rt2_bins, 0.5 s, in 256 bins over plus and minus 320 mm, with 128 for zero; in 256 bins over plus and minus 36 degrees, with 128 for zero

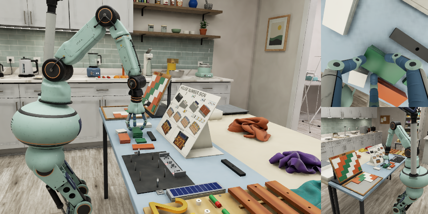R 351 -167 843, 4 15 -99, -15 -98 -15, 46, tips 0 -28 146, 29 15 147, -29 15 147. Base. Camera -56 -1372 1232, 41 89 -21, 91 -41 3

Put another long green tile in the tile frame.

0 128 128 128 128 128 128 208 128 131 127 125 126 127 131 126 127 128 128 128
